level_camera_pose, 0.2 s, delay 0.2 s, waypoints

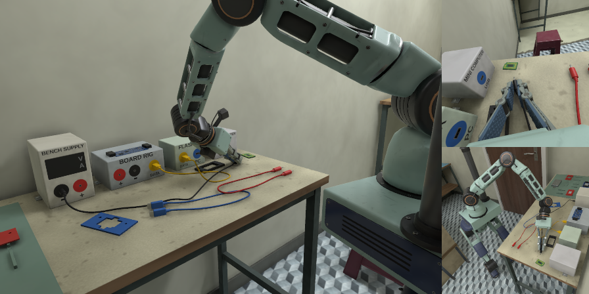R 34 317 945, 46 60 66, 82 0 -57, 11. Camera 340, -1 28 96, 100 4 0
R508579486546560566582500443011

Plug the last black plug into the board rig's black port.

R508573487546560566582499443000
